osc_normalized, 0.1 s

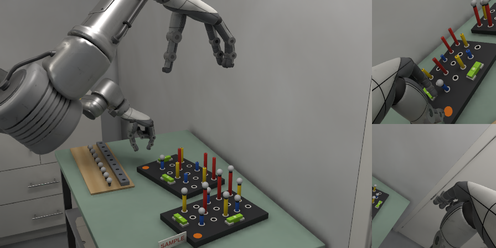R 538 -427 564, 0 0 -100, 100 0 0, 104, tips 9 -10 133, 25 112 135, 7 113 135, -11 113 131. L 635 224 110, 1 0 -100, -99 14 -1, 14, tips 15 -29 134, 16 -72 135, 7 -47 76, -11 -43 69. Base. Camera 148 -1282 792, 37 86 -36, 92 -40 0

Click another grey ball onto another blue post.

[0.000, 0.002, 0.001, 0.000, 0.000, 0.000, -1.00, 0.000, 0.000, 0.000, 0.000, 0.000, 0.000, 0.000, 0.000, 0.000, 0.000, 0.000, 0.000, -0.133, 0.041, -0.022, -0.001, -0.001, -0.011, 0.72, 0.000, 0.000, 0.000, 0.000, 0.000, 0.000, 0.000, 0.000, 0.000, 0.000, 0.000, 0.000, 0.000, 0.000, 0.000]
